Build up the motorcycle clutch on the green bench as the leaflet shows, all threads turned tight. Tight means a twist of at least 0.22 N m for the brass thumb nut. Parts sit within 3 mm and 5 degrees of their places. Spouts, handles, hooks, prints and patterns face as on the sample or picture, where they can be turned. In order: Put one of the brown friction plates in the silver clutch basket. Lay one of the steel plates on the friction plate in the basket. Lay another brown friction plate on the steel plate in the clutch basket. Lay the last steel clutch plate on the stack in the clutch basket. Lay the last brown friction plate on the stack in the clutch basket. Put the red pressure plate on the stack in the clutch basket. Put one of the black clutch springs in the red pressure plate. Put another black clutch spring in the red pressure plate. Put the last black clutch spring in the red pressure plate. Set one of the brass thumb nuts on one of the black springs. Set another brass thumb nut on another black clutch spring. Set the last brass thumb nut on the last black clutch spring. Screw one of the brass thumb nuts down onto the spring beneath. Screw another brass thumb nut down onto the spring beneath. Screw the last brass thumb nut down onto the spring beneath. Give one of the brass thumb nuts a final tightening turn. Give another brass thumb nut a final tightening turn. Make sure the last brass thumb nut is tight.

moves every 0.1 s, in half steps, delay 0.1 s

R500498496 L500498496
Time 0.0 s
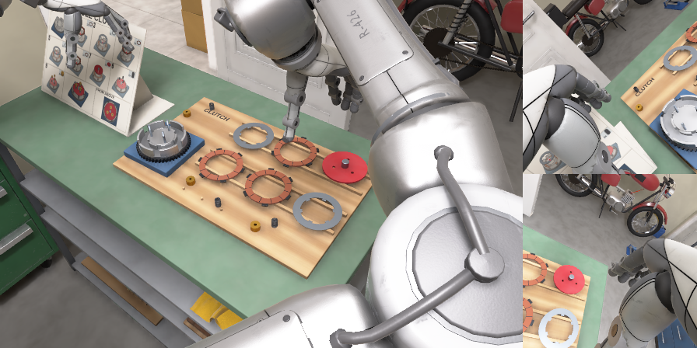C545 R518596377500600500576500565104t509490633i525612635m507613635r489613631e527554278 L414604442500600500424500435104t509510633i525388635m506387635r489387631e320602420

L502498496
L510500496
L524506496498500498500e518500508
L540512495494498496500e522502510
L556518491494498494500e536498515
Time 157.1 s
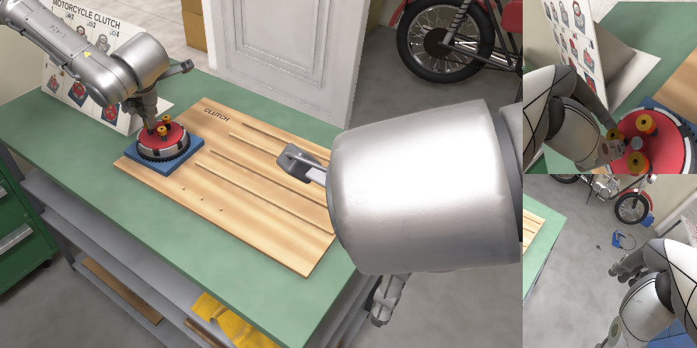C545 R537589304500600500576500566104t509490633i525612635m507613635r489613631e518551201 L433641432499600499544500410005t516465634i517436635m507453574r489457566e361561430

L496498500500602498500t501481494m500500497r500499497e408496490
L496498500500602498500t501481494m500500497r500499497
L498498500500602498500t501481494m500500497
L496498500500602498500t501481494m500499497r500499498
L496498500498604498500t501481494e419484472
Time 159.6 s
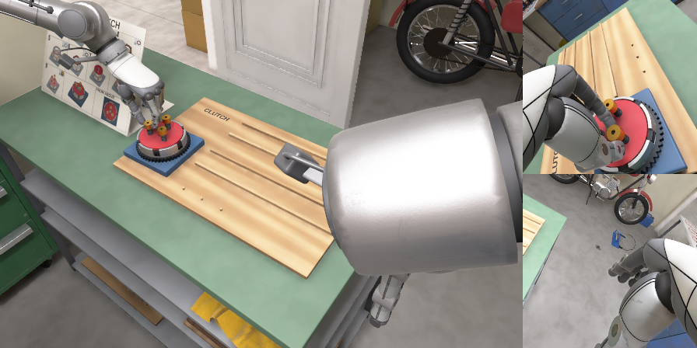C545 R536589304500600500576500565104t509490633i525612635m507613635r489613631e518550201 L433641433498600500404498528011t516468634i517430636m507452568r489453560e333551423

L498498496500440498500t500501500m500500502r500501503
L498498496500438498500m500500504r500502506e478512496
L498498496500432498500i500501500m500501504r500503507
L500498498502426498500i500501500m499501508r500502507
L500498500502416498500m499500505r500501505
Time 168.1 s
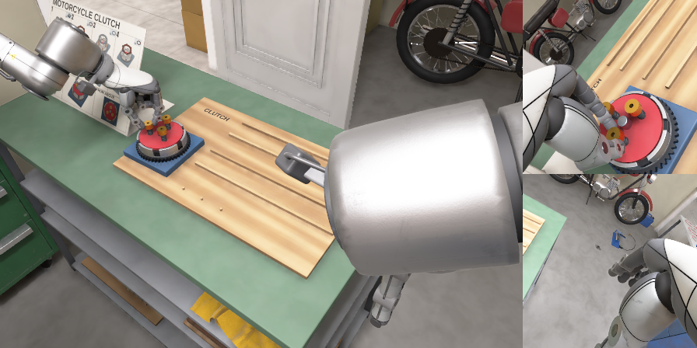C545 R537589304500600500576500565104t509490633i525612635m507613635r489613631e518550201 L433641432498600500406498465004t516464634i517435635m507452568r489454561e328554422

L498498502498568496500t501481494
L498498504500556498500t501482494
L498500504500552500500t501481494e532478505
L498500504500554500500t501482494e524508510
L498500502500562500500t500482494e520540518
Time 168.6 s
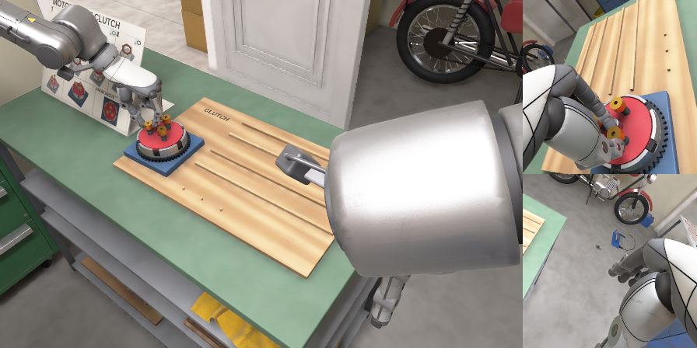C545 R537589304500600500576500565104t509490633i525612635m507613635r489613631e519551201 L433641432500600500402500520005t516464634i517434635m507452568r489454560e333549423

L498498500498572500500t500482494
L498498500498582500500t500482494
L500498500498592500500t500484494i503518493
L500498500498578500500t500492498i502509498
L500498500498548500500t500501500i500501500
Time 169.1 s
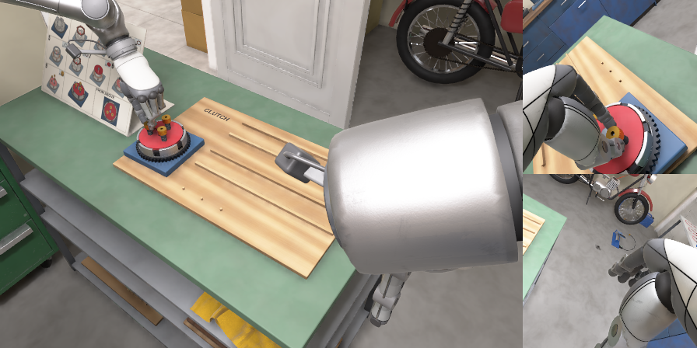C545 R537589304500600500576500565104t509490633i525612635m507613635r489613631e518550201 L433641432501600500440500580005t516464634i517434635m507452568r489454560e344559428

L500498500500496502500i500499500
L498498500500440502500t500501500
L498498500500412500500i500499500e442468479
L498498500500412500500t500501500i500499500
L498500502502420500500t500503500i500498500e464464479
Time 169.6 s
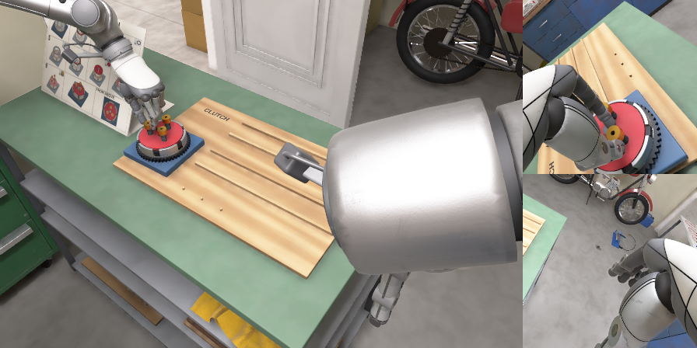C545 R536589304500600500576500565104t509490633i525612635m507613635r489613631e518550201 L433641432499600500411499545008t516465634i517431636m507452568r489454560e336554425

L498500500502430498500i499498499
L500496498500438496500
L498496496500442498500t500502500m500501505r500502504e482502494
L498498496500440498500m499501506r500503507
L498500496502432498500m499501504r500503507
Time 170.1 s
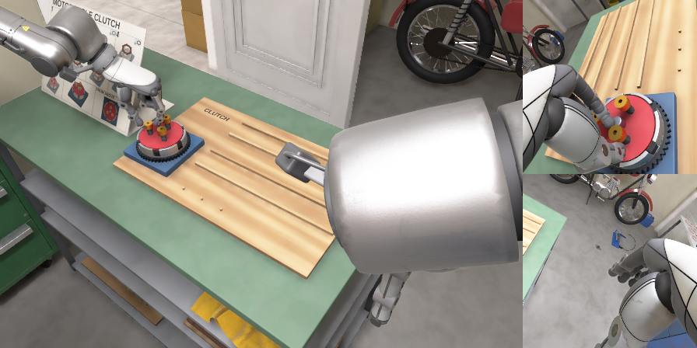C545 R536589304500600500576500565104t509490633i525612635m507613635r489613631e518550201 L433641432499600499401499487012t515469634i516429635m507453572r489456563e329552422

L498500498502426498500t500501500m499500507r500501506
L500498500502416498500r500500505
L502498498502404498500e542516521
L500498498502398498500i500501500
L500496500502396500500m500500502
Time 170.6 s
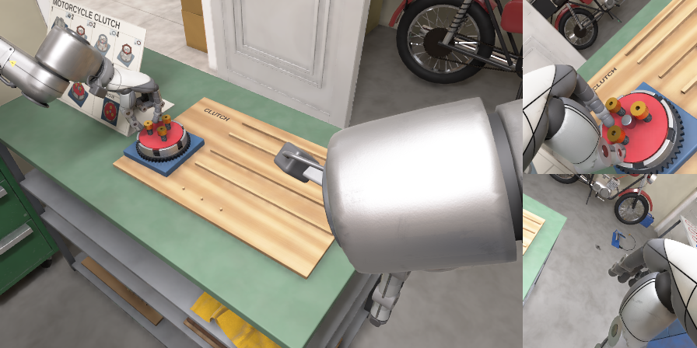C545 R536589304500600500576500565104t509490633i525612635m507613635r489613631e519550201 L433641432501600499442500419013t515469634i516428635m507453578r489457571e335558425

L500498498500396502500e604506526
L500498498500398502500
L500498498500398504500
L498498498500398504500e608502508
L498498496500398504500
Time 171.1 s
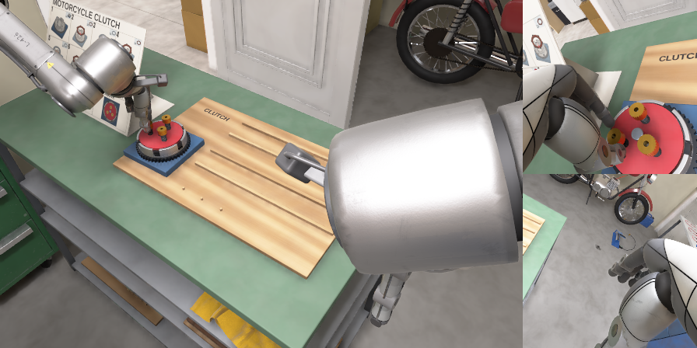C545 R537589304500600500576500565104t509490633i525612635m507613635r489613631e518550201 L432641432501600499533499406013t515470634i516428635m507453580r489457571e359559430

L500498496500398504500i500499500
L500498496500424504500t500497500i500503500
L498498496500462504500t501496500
L496498498498486502500
Lt500499500i500504500
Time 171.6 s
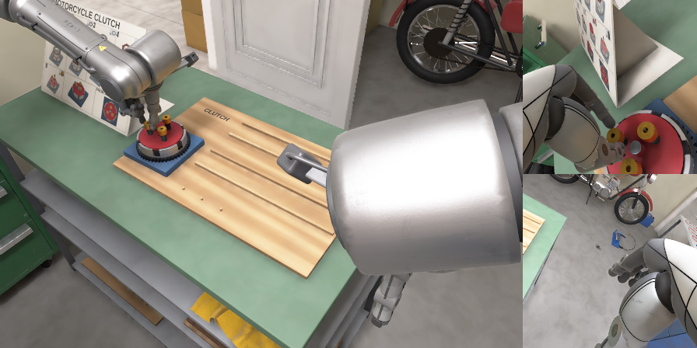C545 R537589304500600500576500565104t509490633i525612635m507613635r489613631e518550201 L433641432500600500578500437009t516467634i516431635m507453580r489457571e371561430

Lt500501500
Lt500501500i501504500
Lt500501500i501504500
Li500504500
Lt500495499i500504499
Lt501487497i501511496m500500497r500500497
Lt502480494i503517493
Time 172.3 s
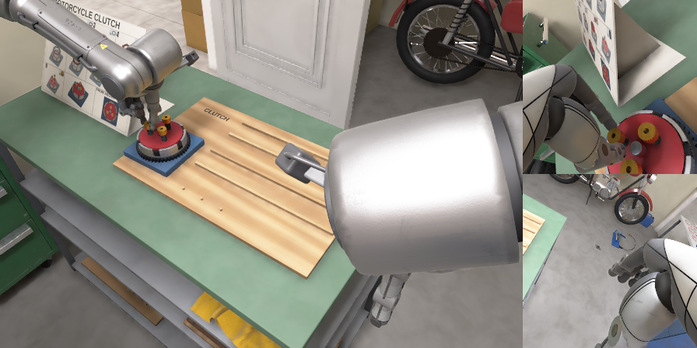C545 R537589304500600500576500565104t509490633i525612635m507613635r489613631e518550201 L432641432500600499578500437007t516468634i517435635m507453580r489457571e371561430

Lt501481494i503517493m500500496r500500497
Lt501481494i503518493m500500497r500500497
Lt501481494m500500497r500500497
L498498500502514500500t501481494m500500497r500500497e496494500
L498498500500550500500t501481494m500500497r500499497
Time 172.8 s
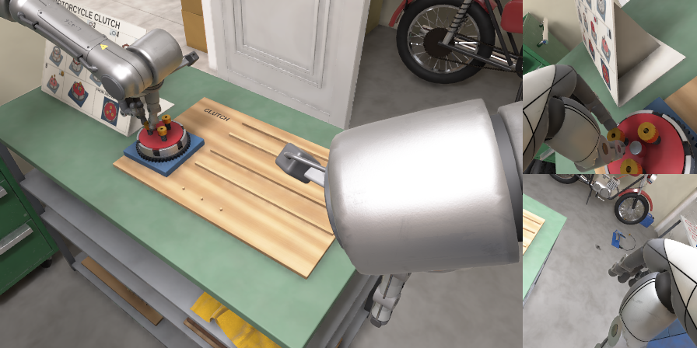C545 R537589304500600500576500565104t509490633i525612635m507613635r489613631e518550201 L432641432500600499577500437005t516466634i517436635m507453575r489457566e371560430

L498498500500584500500t501481494m500500497r500499497
L496500500500600498500t501481494m500500497r500499497e426500501
L496500500500602498500t501481493m500500497
L496500500500602498500t501481493m500500497r500499498
L498500500500602498500t501481494m500499497e400494486
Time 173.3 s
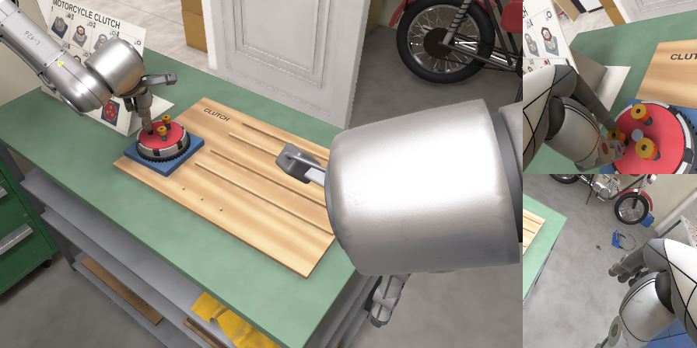C545 R537589304500600500576500565104t509490633i525612635m507613635r489613631e518550201 L433641432499600500508500400005t516466634i517436635m507453570r489455562e351560429

L496498500500602498500t501481494r500498499
L496498500498602498500t501481494
L496500500498602498500t501481494
L496500500498600498500t501482494
L494500500498596498500t501482494e464480481
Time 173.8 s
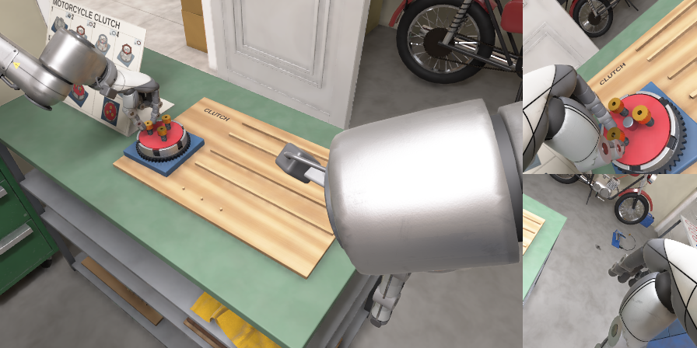C545 R536589304500600500576500565104t509490633i525612635m507613635r489613631e518550201 L433641432498600500423499436005t516465634i517435635m507452568r489453560e330557424

L496500500498588498500t501483494e492464488
L496500502498574498500t501483495
L496498502498560498500t500484495
L496498504498554500500t500484495
L496500504500554500500t500484495e530494509
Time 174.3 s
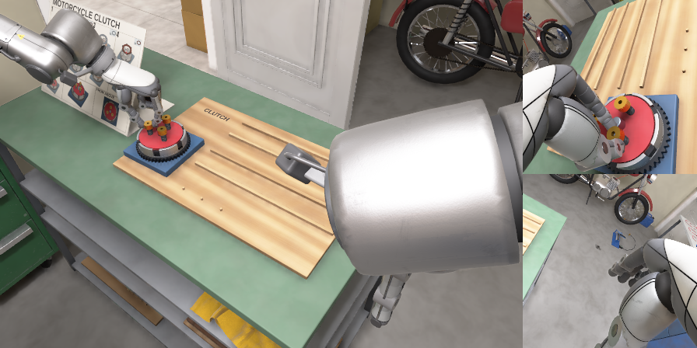C545 R537589304500600500576500565104t509490633i525612635m507613635r489613631e518550201 L433641432500600500400500502005t516464634i517434635m507452568r489453560e332548422

L498500502500560500500t500484495e522528516
L496500500498568502500t500484495
L496500498496578502500t500485495
L498498498496590502500t500485495
L498498498498586500500t500491497i502513496
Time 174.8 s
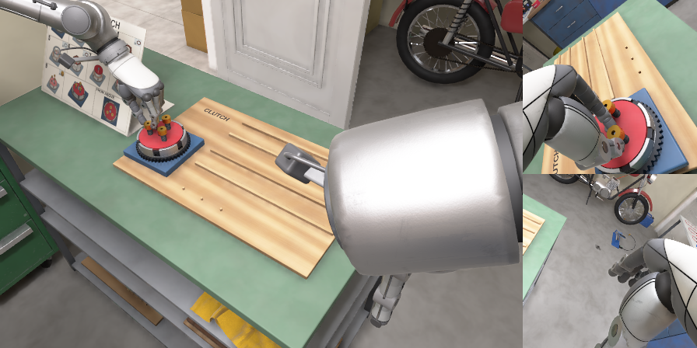C545 R537589304500600500576500565104t509490633i525612635m507613635r489613631e518550201 L433641432500600501421500561004t516463634i517433635m507452568r489453560e341556427

L498498498498556500500t500498500i500502500
L498498498498512502500t500501500i500499500
L496500500498456502500
L496500500500416502500i500499499e446472481
L496498500502406500500t500501500
